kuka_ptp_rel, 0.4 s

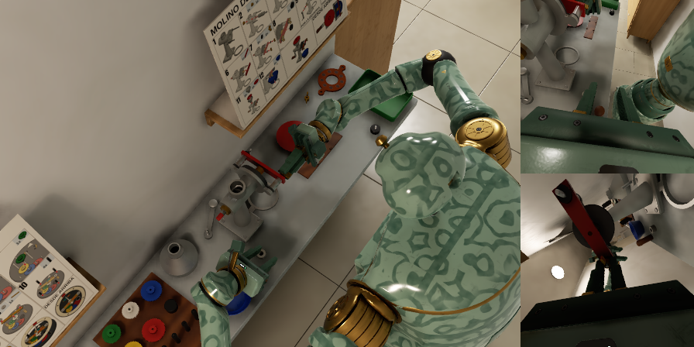R joints 74 47 -92 101 -8 42 -24, 461 -25 950, -1 100 1, -29 0 -96, 12. L joints 34 72 -33 128 -86 69 -75, 370 182 934, -1 -79 -61, -100 2 0, 37. Torso joints 268. Base. Camera -13 539 2315, 34 -34 -88, -79 -61 -7

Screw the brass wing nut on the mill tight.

R: PTP_REL {A1 1.02, A2 0.11, A3 -1.23, A4 0.32, A5 1.36, A6 -0.49, A7 4.38}
R: GRIP(0.0)
